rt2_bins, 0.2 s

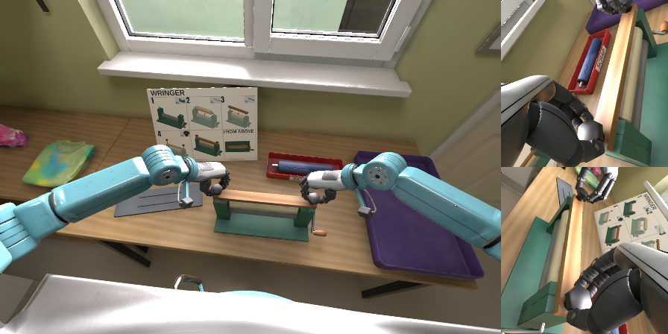R 422 -148 922, 0 -1 -100, 41 91 -1, 26, tips 13 26 124, 22 67 126, 4 66 125. L 421 145 922, -1 0 -100, -72 70 0, 27, tips 16 -26 124, 21 -68 125, 4 -68 125. Base. Head 6 54. Camera 102 8 1495, 58 6 -81, 11 -99 0

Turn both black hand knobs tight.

0 128 128 128 128 128 51 226 128 126 129 128 129 129 128 129 128 128 129 128 129 127 59 224 128 128 128 128 127 128 128 128 128 128 128 128 128 128
